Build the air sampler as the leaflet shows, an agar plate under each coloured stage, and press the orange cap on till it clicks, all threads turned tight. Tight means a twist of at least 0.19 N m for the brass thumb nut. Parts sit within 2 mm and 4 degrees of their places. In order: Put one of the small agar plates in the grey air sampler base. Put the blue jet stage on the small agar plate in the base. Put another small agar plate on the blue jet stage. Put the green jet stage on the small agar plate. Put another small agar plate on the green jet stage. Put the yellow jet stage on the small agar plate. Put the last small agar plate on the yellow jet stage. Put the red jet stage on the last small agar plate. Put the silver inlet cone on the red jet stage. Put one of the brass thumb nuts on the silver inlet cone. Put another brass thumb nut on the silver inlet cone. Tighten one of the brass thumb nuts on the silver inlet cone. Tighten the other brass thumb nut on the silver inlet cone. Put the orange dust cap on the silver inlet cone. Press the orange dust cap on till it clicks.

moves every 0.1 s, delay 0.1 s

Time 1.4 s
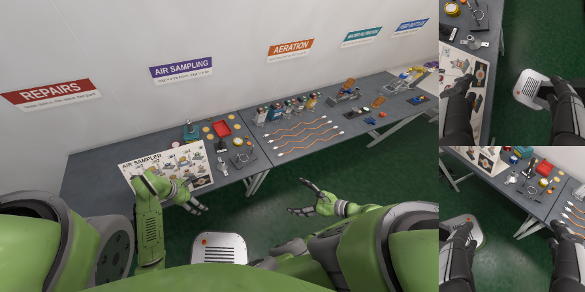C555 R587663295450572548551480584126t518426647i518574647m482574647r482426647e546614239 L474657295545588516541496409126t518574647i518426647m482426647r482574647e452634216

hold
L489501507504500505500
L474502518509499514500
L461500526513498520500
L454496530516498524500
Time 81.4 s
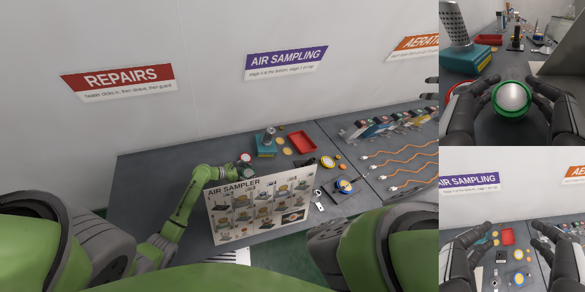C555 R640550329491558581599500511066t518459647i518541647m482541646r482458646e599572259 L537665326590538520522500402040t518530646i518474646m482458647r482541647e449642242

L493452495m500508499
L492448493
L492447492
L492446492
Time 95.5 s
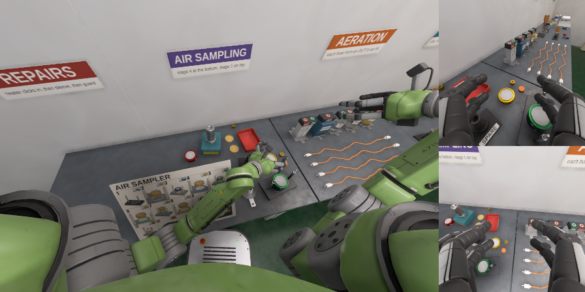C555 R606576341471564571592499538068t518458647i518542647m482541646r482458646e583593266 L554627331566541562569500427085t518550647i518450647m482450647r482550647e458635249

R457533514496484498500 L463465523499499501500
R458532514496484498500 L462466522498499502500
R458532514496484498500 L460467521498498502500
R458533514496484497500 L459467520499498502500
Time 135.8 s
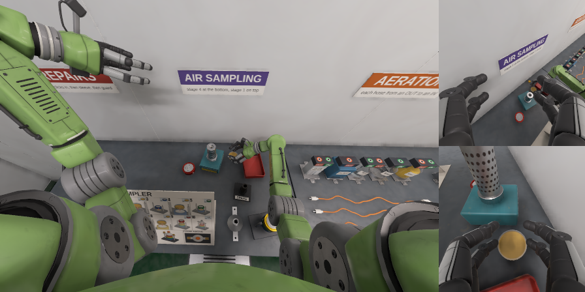C555 R518673358424563517522499598040t518472646i518527646m482533647r482467646e554627271 L440549352556557560573500432085t518550647i518450647m482450647r482550647e425580282

R500451487500490501500e502489505
R501452482500490500500
R501455478500490500500
R501460474499491501500
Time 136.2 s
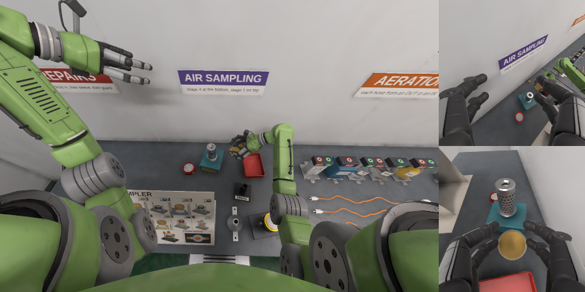C555 R518652352423563508509499600039t518472646i518527646m482533647r482467646e554622271 L440549352556557560573500432085t518550647i518450647m482450647r482550647e425580282

R501468474499492501500
R501476476499494500500
R501483481499496500500
R501489486
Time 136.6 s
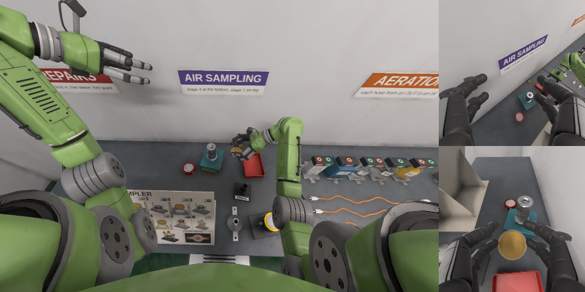C555 R518640342423563500500499600039t518472646i518527646m482533647r482467646e554617268 L440549352556557560573500432085t518550647i518450647m482450647r482550647e425580282

R500494492
R500498497500499501500
hold
hold
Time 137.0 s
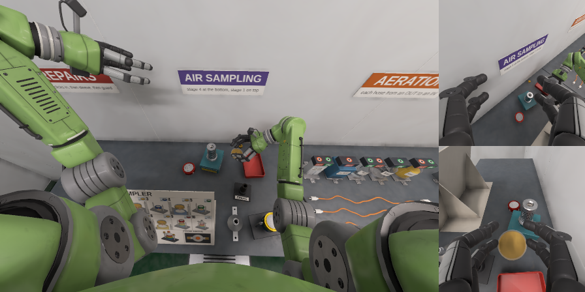C555 R518638339422563499498499600039t518472646i518527646m482533647r482467646e554616266 L440549352556557560573500432085t518550647i518450647m482450647r482550647e425580283

hold
hold
hold
R501500498
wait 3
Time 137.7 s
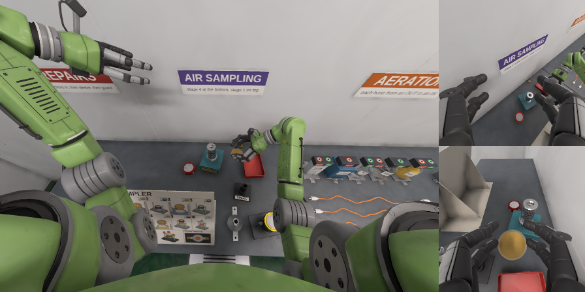C555 R518638339422563499498500600039t518472646i518527646m482533647r482467646e554616265 L440549352556557560573500432085t518550647i518450647m482450647r482550647e425580282

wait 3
B498500500
B488500500
B472500500
B458500499
B452500499
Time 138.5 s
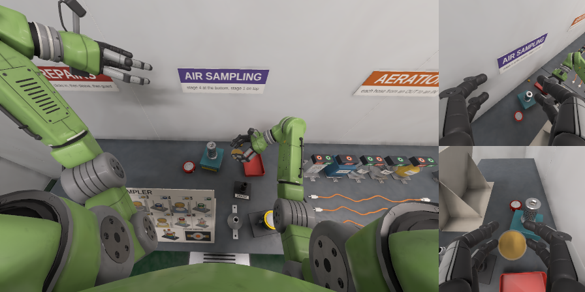C556 R518639337422563498498500600039t518472646i518527646m482533647r482467646e553616261 L440549351556558559573499432085t518550647i518450647m482450647r482550647e425580278

B454500500
B465500500
B482500500
B493497500
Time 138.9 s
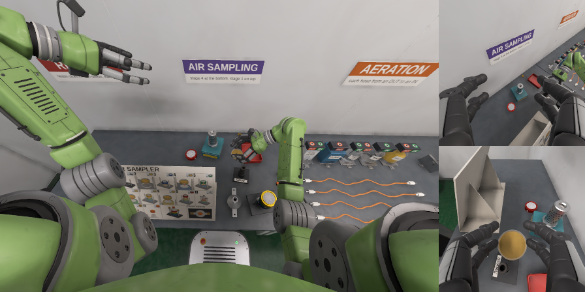C554 R518637340422563500498498600039t518472646i518527646m482533647r482467646e554616270 L440547352556556561573501432085t518550647i518450647m482450647r482550647e425580287

B491490500
B481481500
B470473500
B461466499
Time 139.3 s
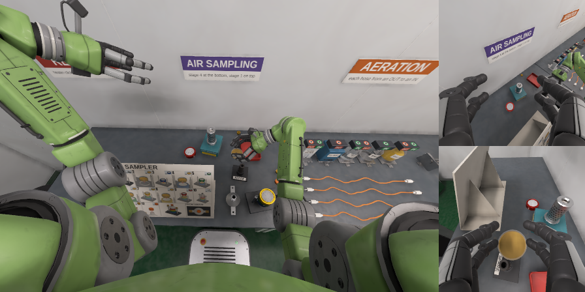C556 R519639337422563498498501600039t518472646i518527646m482533647r482467646e556615261 L441550351556558559573498432085t518550647i518450647m482450647r482550647e427580278

B454461499
B452459499
B453459499
B457461499
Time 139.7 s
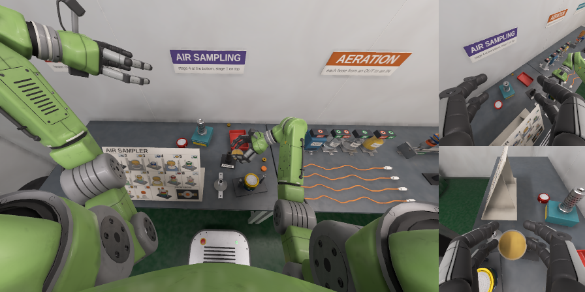C555 R518637339422563499498499600039t518472646i518527646m482533647r482467646e553616267 L441548351556557561573501432085t518550647i518450647m482450647r482550647e425580284

B462466500
B468472500
B476479500
B486487500
